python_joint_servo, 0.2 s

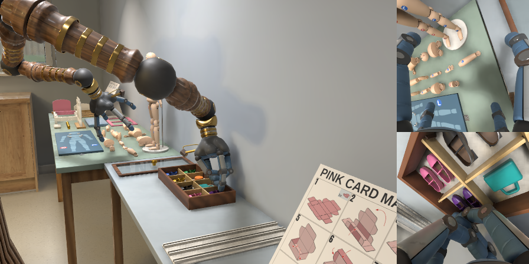R joints 23 65 -101 75 52 -92 53, 722 -164 46, 5 -41 -91, 99 12 0, 0, tips 0 35 114, -9 -1 160, 0 -8 139, -17 0 178. L joints 107 69 -129 144 8 -81 165, 448 467 180, 52 35 -78, 45 -89 -10, 195, tips 0 110 179, 110 0 179, 0 -110 179, -110 0 179. Torso joints 461. Base. Camera 278 -1301 500, 30 93 -21, 95 -31 0
right.servo_j([0.408, 1.127, -1.771, 1.314, 0.913, -1.614, 0.925])
right.gripper.move(0.000)
right.move_thumb(0.000, 0.035, 0.114)
right.move_index(-0.009, -0.001, 0.160)
right.move_middle(0.000, -0.008, 0.139)
right.move_ring(-0.017, 0.000, 0.178)
left.servo_j([1.870, 1.205, -2.257, 2.517, 0.133, -1.418, 2.881])
left.gripper.move(0.195)
left.move_thumb(0.000, 0.110, 0.179)
left.move_index(0.110, 0.000, 0.179)
left.move_middle(0.000, -0.110, 0.179)
left.move_ring(-0.110, 0.000, 0.179)
torso.move(0.461)
base.move(0.000, 0.000, 0.000)

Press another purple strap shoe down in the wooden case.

right.servo_j([0.409, 1.129, -1.767, 1.318, 0.916, -1.620, 0.924])
right.move_thumb(0.000, 0.034, 0.120)
right.move_index(-0.020, 0.000, 0.147)
right.move_middle(0.000, -0.016, 0.128)
right.move_ring(-0.019, 0.000, 0.179)
